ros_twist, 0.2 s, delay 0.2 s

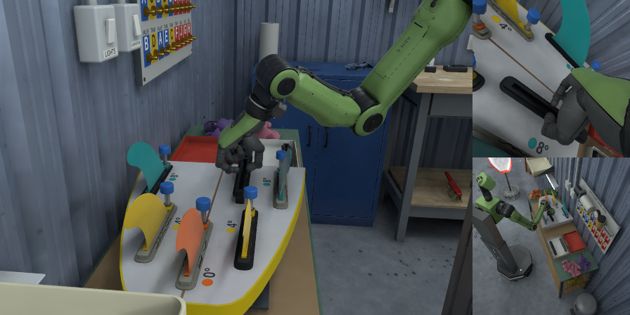R 505 -340 128, -25 1 -97, 76 -62 -21, 6, tips 18 31 108, 19 60 107, 6 45 63, -10 43 55. Base. Camera 978 339 485, -52 -77 -36, -83 55 1

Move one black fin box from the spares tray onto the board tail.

twist: {linear: {x: -0.002, y: -0.001, z: -0.023}, angular: {x: 0.00, y: 0.00, z: 0.00}}
gripper: {position: 0.000}
thumb: {thumb_x: 0.000, thumb_y: 0.000, thumb_z: 0.000}
index: {index_x: 0.000, index_y: 0.000, index_z: 0.000}
middle: {middle_x: 0.000, middle_y: 0.000, middle_z: 0.000}
ring: {ring_x: 0.000, ring_y: 0.000, ring_z: 0.000}
cmd_vel: {linear: {x: 0.000, y: 0.000}, angular: {z: 0.00}}
